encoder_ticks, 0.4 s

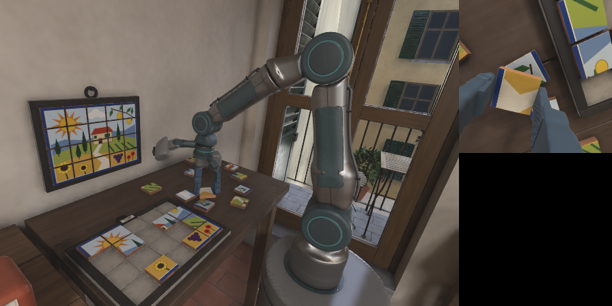R joints -2 7 122 3 48 43, 449 20 913, 5 3 -100, 68 73 6, 54. Torso joints 46. Base. Camera 27 609 1332, 44 -83 -35, -86 -50 10
2029,2131,3438,2077,2592,2535,54,46,0,0,2048

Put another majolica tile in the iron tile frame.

1866,2102,3472,2058,2583,2907,49,46,0,0,2048
